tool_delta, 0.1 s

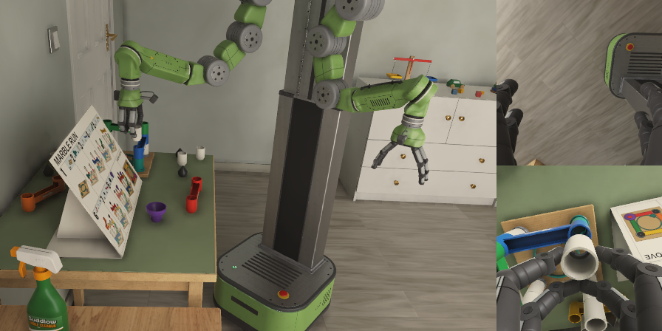R -348 532 1387, -1 100 0, -7 0 -100, 26, tips 19 -20 146, 18 22 146, -18 5 140, -18 -4 140. L 517 524 1220, 0 100 0, -80 0 61, 126, tips 18 74 147, 18 -74 147, -18 -74 147, -18 74 147. Base. Camera 688, 4 41 91, 100 -9 0

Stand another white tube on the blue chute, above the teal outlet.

R505500507499499500486t499533483i502455473m500475484r500526482 L500500500500500500500 B500500500
